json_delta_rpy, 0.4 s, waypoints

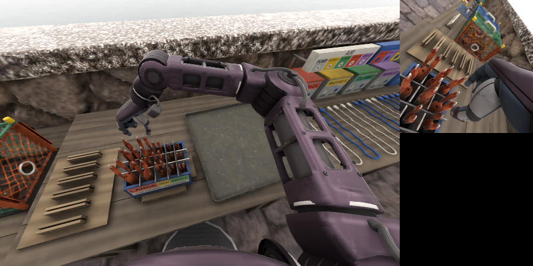R 390 175 216, -1 0 -100, -7 100 0, 27, tips 13 12 104, 12 67 105, 5 37 62, -9 34 55, -18 33 50. Base. Head -1 50. Camera 128 -3 521, 64 -2 -77, -3 -100 0

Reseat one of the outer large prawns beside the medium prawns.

{"arm": {"position": {"x": -0.4, "y": 0.7, "z": -38.0}, "rotation": {"roll": -0.5, "pitch": -0.4, "yaw": 0.5}, "grip": 0.35, "thumb": {"thumb_x": 0.1, "thumb_y": -0.1, "thumb_z": 0.0}, "index": {"index_x": 0.1, "index_y": -0.2, "index_z": 0.0}, "middle": {"middle_x": 0.0, "middle_y": 0.0, "middle_z": -0.1}, "ring": {"ring_x": -0.1, "ring_y": -0.1, "ring_z": -0.5}, "little": {"little_x": -0.5, "little_y": 0.3, "little_z": -0.8}}, "base": {"forward": -0.2, "left": 0.1, "turn_left": 0.0}}
